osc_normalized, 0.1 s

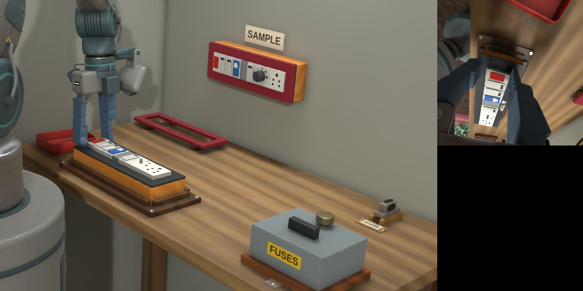R 315 340 67, 6 -12 -99, 92 39 1, 52. Camera -10 -1122 581, 35 88 -33, 93 -35 7

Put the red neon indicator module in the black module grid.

[-0.002, 0.001, 0.011, 0.000, 0.000, 0.000, -0.30]
